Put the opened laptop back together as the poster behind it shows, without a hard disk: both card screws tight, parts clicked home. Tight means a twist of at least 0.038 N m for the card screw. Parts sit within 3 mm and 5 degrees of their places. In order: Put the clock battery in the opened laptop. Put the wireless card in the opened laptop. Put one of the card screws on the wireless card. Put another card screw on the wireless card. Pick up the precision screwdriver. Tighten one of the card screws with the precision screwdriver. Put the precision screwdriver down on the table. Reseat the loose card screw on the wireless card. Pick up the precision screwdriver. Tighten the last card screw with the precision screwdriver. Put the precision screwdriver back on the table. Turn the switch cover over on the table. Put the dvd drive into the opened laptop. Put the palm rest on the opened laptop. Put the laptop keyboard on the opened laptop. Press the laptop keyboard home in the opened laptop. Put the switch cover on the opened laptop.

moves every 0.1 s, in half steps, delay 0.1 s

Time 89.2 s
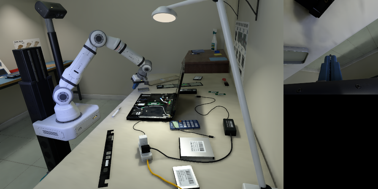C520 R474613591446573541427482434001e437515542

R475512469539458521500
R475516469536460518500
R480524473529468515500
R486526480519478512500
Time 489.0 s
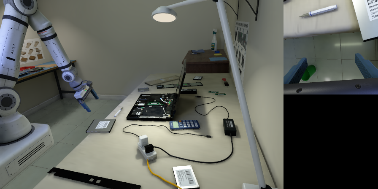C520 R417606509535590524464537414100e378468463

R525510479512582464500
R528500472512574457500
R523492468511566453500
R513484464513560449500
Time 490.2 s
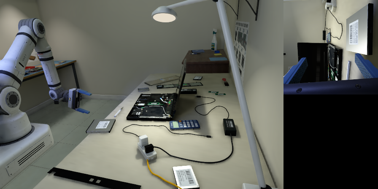C520 R417595491590519462478597497100e363492499

R478476490502508473500
R483484494501506481500
R489490496500504487500
R494494498
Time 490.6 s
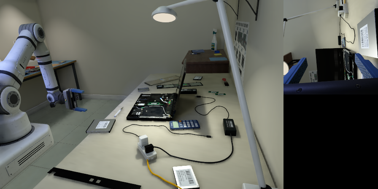C520 R412590489590501456498600500100e359498503

hold
hold
R500502500
R503510499
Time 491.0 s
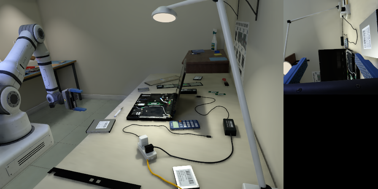C520 R411590489590500455500600500100e359498503

R503520499500500500460
R503534497500500500460
R505550498500500500460
R506562496500500500460
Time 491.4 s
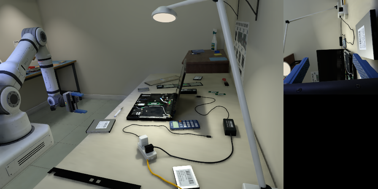C520 R412595488589500455500600500087e359502506

R508568497500500500460
R508570497502500501467
R508570497
R506566496
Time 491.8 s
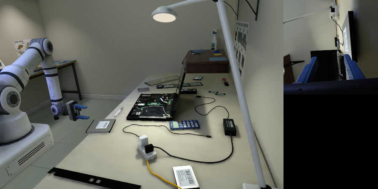C520 R414612488589500455500600500046e362519515

R506558496
R505544498
R503528497
hold
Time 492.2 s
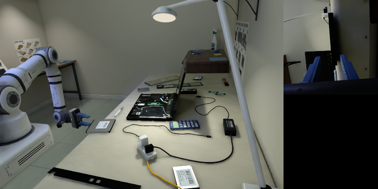C520 R415622487589500455500600500040e363529518

R500502500
R500500500
hold
hold
R505500498
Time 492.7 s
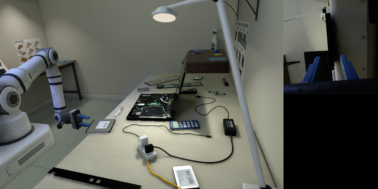C520 R415622487589500455500600500040e363529518

R510500495
R516500491
R524500488
R526502486
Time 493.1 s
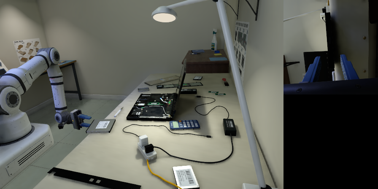C520 R417622486589500455500600500040e366529518

R526502488
R519500490
R513500494
hold
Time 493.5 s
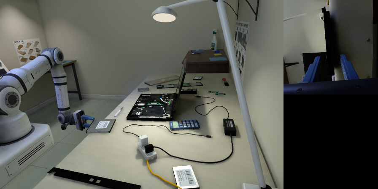C520 R422623483589500455500600500040e371530517

hold
hold
R500498500500500500467
hold
hold
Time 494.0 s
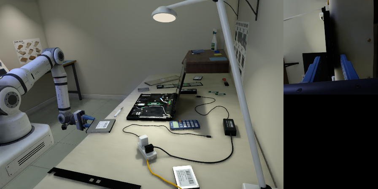C520 R423622483589500455500600500039e372530517

hold
hold
hold
hold
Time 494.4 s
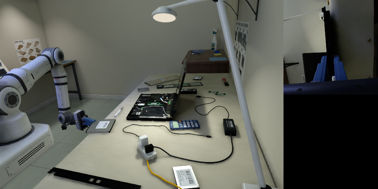C520 R423622483589500455500600500013e372530517

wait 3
R501494498
R500486500
R505472504
R514460509498498499500
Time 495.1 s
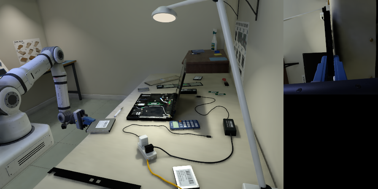C520 R423621483589501455499600501012e372528516

R529450519498494499500
R543446529498492499500
R557446536497486501500
R569448537497478503500
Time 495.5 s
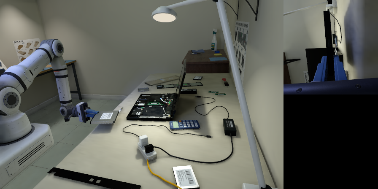C520 R430610488591501460499600500012e376518512

R578448532494472504500
R584450525493466506500
R590454517493460506500
R592460507493458508500
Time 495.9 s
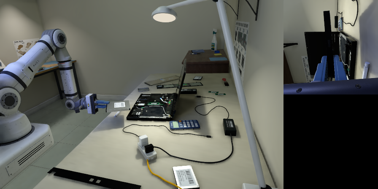C520 R450599495599505485494600494012e390503499

R591466496493456508500
R589472486495452509500
R584480476494450511500
R580486468492450510500
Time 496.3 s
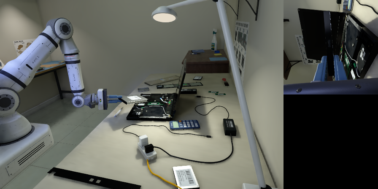C520 R468593493597512519490599487012e408493477

R573492459492450510500
R567498453492452510500
R558506443493452508500
R550512436495454509500
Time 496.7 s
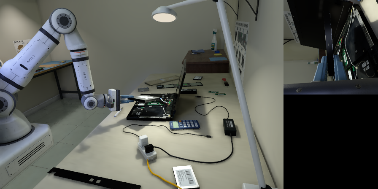C520 R481592485586520548489597478012e420488455

R540520428495458509500
R532524422493462508500
R521532416493466506500
R512536412496470505500
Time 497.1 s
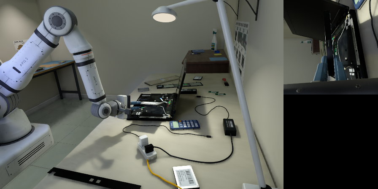C520 R489596470566528570491595471012e428489429

R501540417499480504500
R495536428499488504500
R494526448499494502500
R495516468
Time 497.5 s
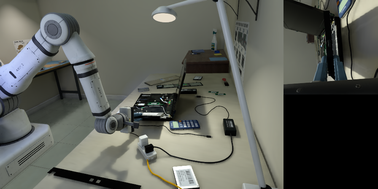C520 R489605452554531578492594468012e434497409

R497508486
hold
hold
hold
R501510503
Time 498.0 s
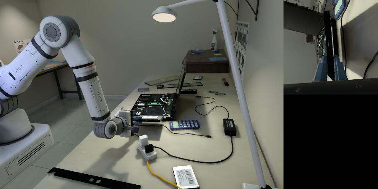C520 R489606450554531578492594468012e434498407

R500522504503498499500
R501530509
R502528511503500499500
R501520515
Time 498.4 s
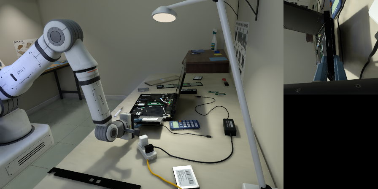C520 R489610451553530579493595469012e437502408

R501510513
R503500510
R502496507
R503496510
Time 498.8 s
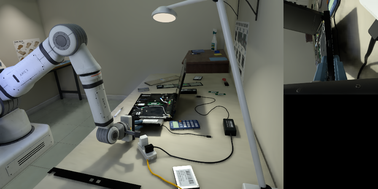C520 R489613454553530579492595469012e439504409

R504498512
R504500512
hold
R501502509
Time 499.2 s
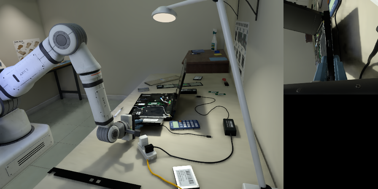C520 R489613455554530579492595469012e439504410

hold
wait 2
R501500503
R500500500
R501500496
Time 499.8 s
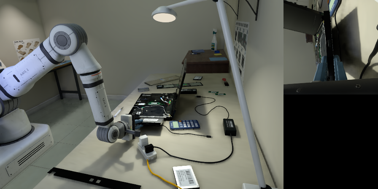C520 R489613455554530579493595469012e439505410

R500500494
R501500496
R503500499
R504500501
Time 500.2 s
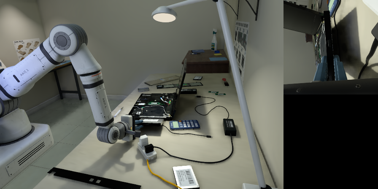C520 R489613454554530579493595469012e439505410

R502498505
R502498507
R502498507
hold
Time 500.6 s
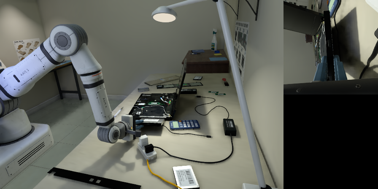C520 R490613455554530579492595469012e439505410

hold
R499500502
R498500499
hold
R499498497
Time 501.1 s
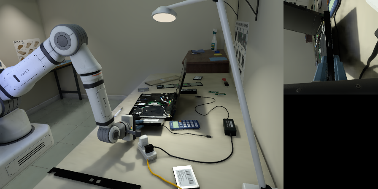C520 R490613455554530579493595469012e439505410

R499496497
R498492499
hold
hold
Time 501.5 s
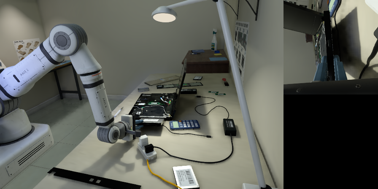C520 R490612454554530579493595469012e439504410

R500498500
hold
R501498503
R500500504
R500500506
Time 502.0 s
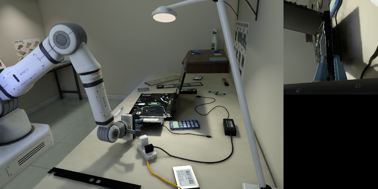C520 R490612455554530579492595469012e439504410

R500500504
hold
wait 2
R500498500
hold
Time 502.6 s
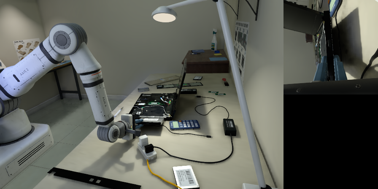C520 R490612455554530579492595469012e439504410

R501498498
hold
R503496499
R504494500
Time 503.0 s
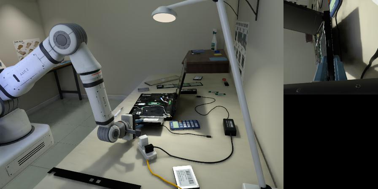C520 R490612455554530579492595469012e439504410

R504494500
R503494499
R503496499
hold
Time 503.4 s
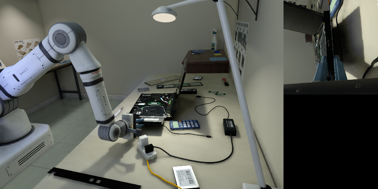C520 R490612455553531579492595468012e438503410

hold
hold
R498498499
R496500500
R495500502
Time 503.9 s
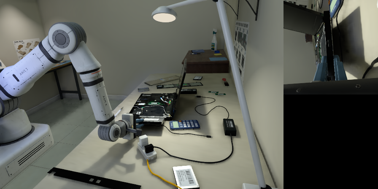C520 R490612455554530579492595469012e438503410

R495500502
R497502501503500499500
hold
R499502502503500497500
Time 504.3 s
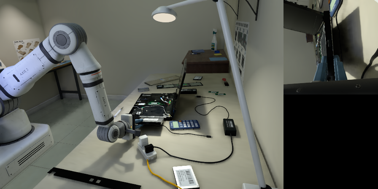C520 R490612455554529579493595470012e439504410

R499502502503500497500
R500502504
R500502504503500499500
hold
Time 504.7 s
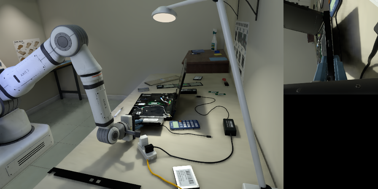C520 R489613455554528579493595471012e440505410

hold
hold
R502502505
R500504504
R501506503
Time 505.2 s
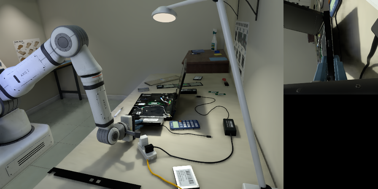C520 R489613455554527579494596472012e440506410

hold
hold
R500502504
R500502504500498500500
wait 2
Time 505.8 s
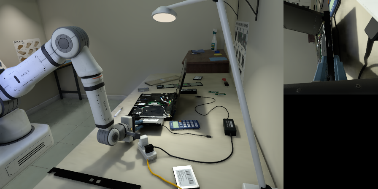C520 R490614455554527579494596472012e440507410

R499500502
R500498500
R498498499
R499496497
R499496497500500500500
R500494500
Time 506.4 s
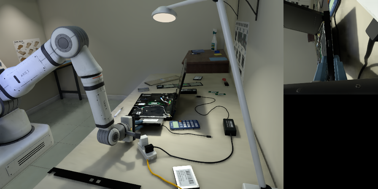C520 R489613454554527580493596471012e440506409

R500494500
R500494500
hold
R500496500501500498500
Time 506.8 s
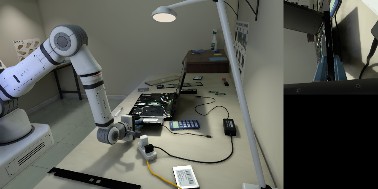C520 R489613454554528579493595471012e439505409

hold
hold
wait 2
R500496500
hold
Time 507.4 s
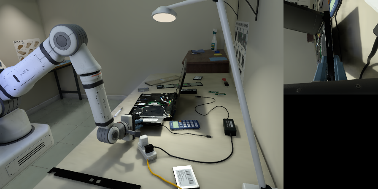C520 R489612454554529579493595470012e439505409

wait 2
R500496500
hold
R501496503
R502498505
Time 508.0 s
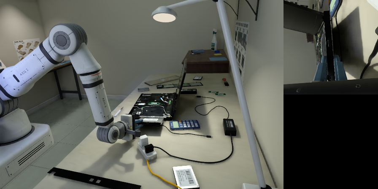C520 R489612454554529579492595470012e439504410

R502498507
hold
R499498504
hold
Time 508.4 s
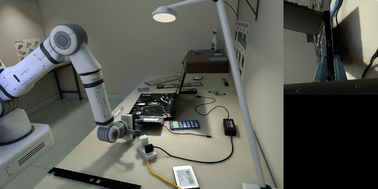C520 R490612455554529579492595470012e439504410

R499498502
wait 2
R499500502
R501502503
R501504503503498497500
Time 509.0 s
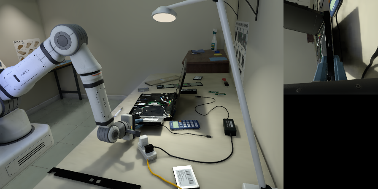C520 R490612455554528579493595471012e439505411

R501504503
hold
R500500504501500498500
hold
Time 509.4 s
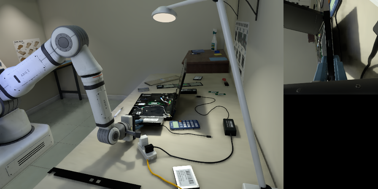C520 R490613455554527580493596472012e440506410

hold
R501502503500498500528
hold
hold
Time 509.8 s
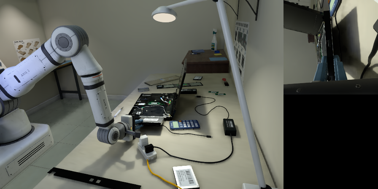C520 R490613455554528579493596472012e440506410

hold
hold
hold
hold
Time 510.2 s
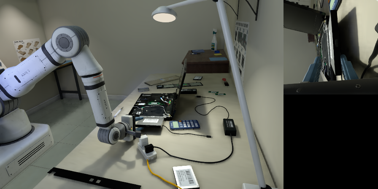C520 R490613456554527580493596472040e440506410

hold
R500498500
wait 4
R500500500
R500500500497500501500
R500502500491500501500
R499504502486500503500
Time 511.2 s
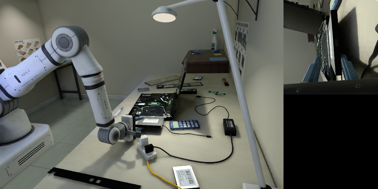C520 R490613456554529579493595470040e440505411

R499506502481500504500
R502504501479500505500
R502506501479500505500
R499506502477500504500
